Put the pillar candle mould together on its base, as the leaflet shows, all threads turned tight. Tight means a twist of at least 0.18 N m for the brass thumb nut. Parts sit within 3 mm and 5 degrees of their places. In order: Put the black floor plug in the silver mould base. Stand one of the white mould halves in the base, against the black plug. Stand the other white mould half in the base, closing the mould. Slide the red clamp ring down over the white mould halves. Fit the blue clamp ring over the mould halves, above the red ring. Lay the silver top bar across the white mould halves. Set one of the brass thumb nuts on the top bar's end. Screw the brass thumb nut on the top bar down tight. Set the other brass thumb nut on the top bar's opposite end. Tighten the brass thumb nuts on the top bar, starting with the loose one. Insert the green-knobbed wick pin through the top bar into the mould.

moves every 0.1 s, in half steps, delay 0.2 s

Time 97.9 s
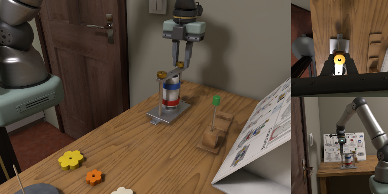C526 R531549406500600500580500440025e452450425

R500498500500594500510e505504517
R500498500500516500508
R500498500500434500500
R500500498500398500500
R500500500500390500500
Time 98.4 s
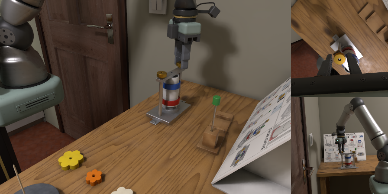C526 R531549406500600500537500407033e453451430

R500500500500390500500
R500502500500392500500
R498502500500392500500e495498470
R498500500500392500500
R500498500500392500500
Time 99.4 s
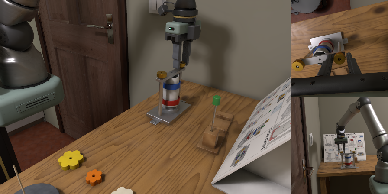C526 R531549406500600500563500578033e451450417

R500500500500392500500
R500500502500390500500
R500502500500392500500
R500502498500392500500
R500500500500392500500e499506468
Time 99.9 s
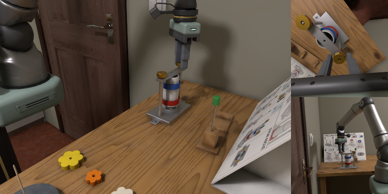C526 R531549406500600500464500593033e450450409

R500498500500392500500
R500500500500392500500
R500502502500392500500
R500500500500390500500
R500498498500406500482
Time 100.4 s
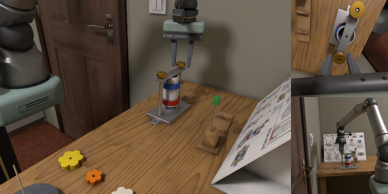C526 R531549406500600500401500516033e450452402

R500500500500484500500
R500502502500566500500e502496512
R500502502500604500500
R500502502500610500500
R500502502500610500500
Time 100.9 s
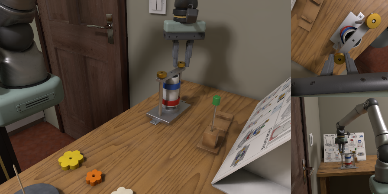C526 R531549406500600500400500501025e449453399

R500502502500610500500
R500502502500610500500
R500502502500610500500
R502502500500610500500e503498522
R502500500500610500500
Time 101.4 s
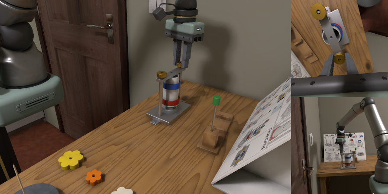C526 R531549406500600500451500587025e450451407

R502500500500610500500
R502500500500608500500
R502500500500608500500
R502500500500608500500
R502500500500610500500e503500520
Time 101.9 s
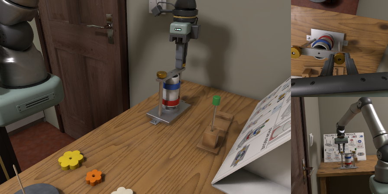C526 R531549406500600500560500580025e451450416

R502500498498610500500
R502500498500608500500
R500500498500608500500
R500500498500610502500
R500500498500610502500
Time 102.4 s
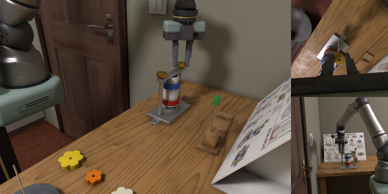C526 R531549406500600500600500499025e452450421

R500500498498608500500e505504521
R500500498498608500500
R500500498500610500500
R500500498500602500500
R500500500500562500500
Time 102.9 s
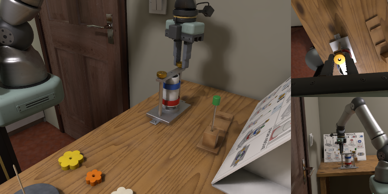C526 R531549406500600500549500413025e453451428

hold
hold
R498500500500500500500
R498500500500492500510
R498500500500454502509
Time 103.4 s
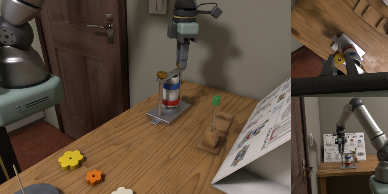C526 R531549406500600500513500401025e454452431

R500500500500412500500
R502500500500394500500
R500498500500392500500
R500500500500392500500e493494467
R500500500500392500500
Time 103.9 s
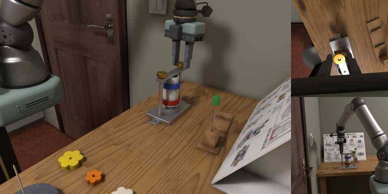C526 R531549406500600500571500430034e453451428

R500500500500390500500
R500500500502392500500
R500500498502392500500
R500500500500392500500
R498500502500392500500
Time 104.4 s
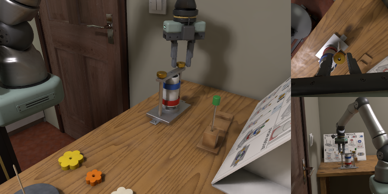C526 R531549406500600500593500536034e452450419

R500500500500392500500
R500500498500392500500e497502470
R500500500500392500500
R500500500500392500500
R500500502500392500500
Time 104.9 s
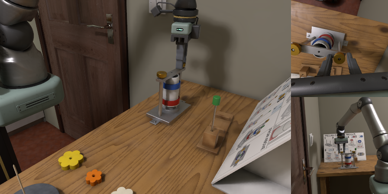C526 R531549406500600500516500599034e451450412

R500500500500390500500
R500502500500390500500
R500502500500392500500e497506468
R500500500500392500500
R500498498500392500500
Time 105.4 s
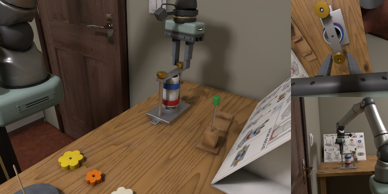C526 R531549406500600500429500571034e450451407

R500500500500392500500
R500500500500392500500
R500500500502406500482
R500500502502484500500
R500502500500568500500e500496514
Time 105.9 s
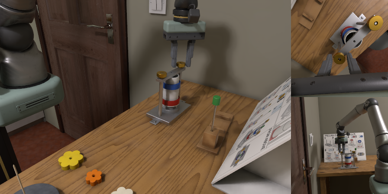C526 R531549406500600500403500476033e449453399

R500502500498602500500
R500502500500608500500
R500502500500610500500
R500500500500610500500
R500500500500610500500
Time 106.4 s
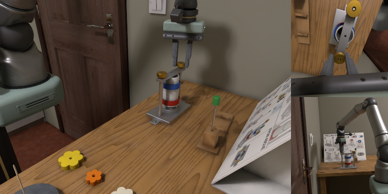C526 R531549406500600500409500542025e450452402

R500500500500610500500e503498522
R500500500500608502500
R500500500500608502500
R500500500500608500500
R500500500500610500500
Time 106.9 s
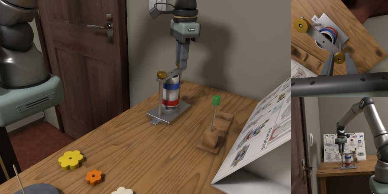C526 R531549406500600500491500600025e450451410

R500500500500608500500
R500500500500608500500
R500500500500610500500e505500519
R500500500500608500500
R500500500500608502500
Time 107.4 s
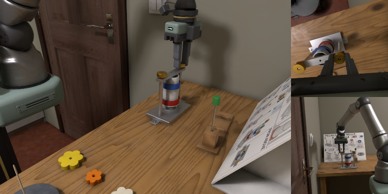C526 R531549406500600500582500557025e451450417

R500500500500608502500
R500500500498608500500
R500500500498610500500
R500500500500610500500e503502520
R500500500500608500500
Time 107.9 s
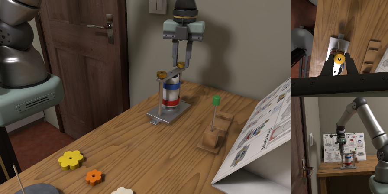C526 R531549406500600500591500458025e452450424

R500500500500608500500
R500500500500594500510
R500500500500516500509
R500500500500432500500
R500500498500398500500
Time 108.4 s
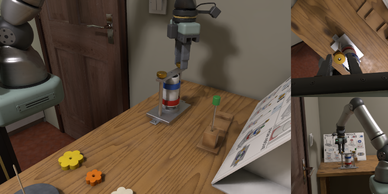C526 R531549406500600500523500403035e453451431

R500500500500392500500
R500500500500390500500e495496468
R500500500500392500500
R500500500500392500500
R500500502500390500500
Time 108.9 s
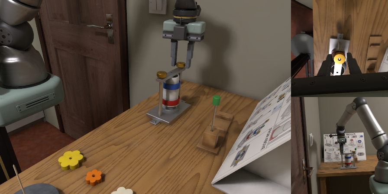C526 R531549406500600500594500465034e452450425

R500500500500392500500
R500500498500392500500
R500500500500392500500
R500500500500392500500e495500468
R500500500500392500500
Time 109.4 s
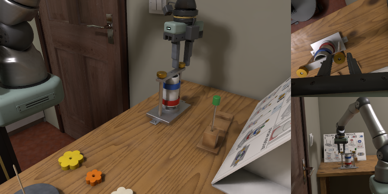C526 R531549406500600500577500563034e451450418

R500500498500392500500
R500500502500392502500
R500500500500392502500
R500500500500390500500
R500500500500390500500
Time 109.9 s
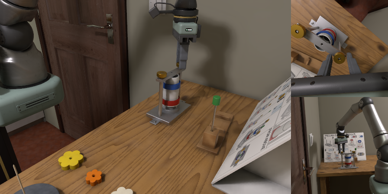C526 R531549406500600500475500597034e451451409

R500500500500392500500e497506468
R500500500502392500500
R500500500502392500500
R500500500500400500500
R500500500500438500500
